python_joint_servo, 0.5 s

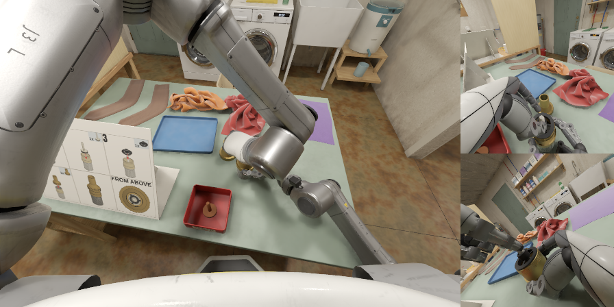R joints -8 31 -17 123 -136 29 -118, 465 -70 76, 25 92 -31, 97 -26 0, 56, tips 13 18 134, 25 90 138, 7 92 135, -11 46 61. L joints 118 12 -105 112 -105 85 9, 467 -62 150, 37 -26 -89, -57 -82 0, 13, tips 15 -30 134, 17 -68 136, 7 -48 68, -11 -47 60. Torso joints 702. Camera 128 -5 592, 59 -2 -80, -3 -100 0
right.servo_j([-0.142, 0.539, -0.300, 2.155, -2.370, 0.504, -2.060])
right.gripper.move(0.056)
right.move_thumb(0.013, 0.018, 0.134)
right.move_index(0.025, 0.090, 0.138)
right.move_middle(0.007, 0.092, 0.135)
right.move_ring(-0.011, 0.046, 0.061)
left.servo_j([2.058, 0.205, -1.838, 1.949, -1.827, 1.478, 0.153])
left.gripper.move(0.013)
left.move_thumb(0.015, -0.030, 0.134)
left.move_index(0.017, -0.068, 0.136)
left.move_middle(0.007, -0.048, 0.068)
left.move_ring(-0.011, -0.047, 0.060)
torso.move(0.702)

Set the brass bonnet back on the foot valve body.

right.servo_j([-0.142, 0.539, -0.298, 2.155, -2.369, 0.505, -2.059])
right.gripper.move(0.041)
right.move_thumb(0.012, 0.062, 0.119)
right.move_index(0.025, 0.081, 0.138)
right.move_middle(0.006, 0.060, 0.124)
left.servo_j([1.992, 0.340, -1.855, 1.639, -1.551, 1.543, -0.239])
left.gripper.move(0.037)
left.move_thumb(0.013, -0.014, 0.134)
left.move_index(0.017, -0.087, 0.136)
left.move_middle(0.006, -0.046, 0.079)
left.move_ring(-0.011, -0.044, 0.070)
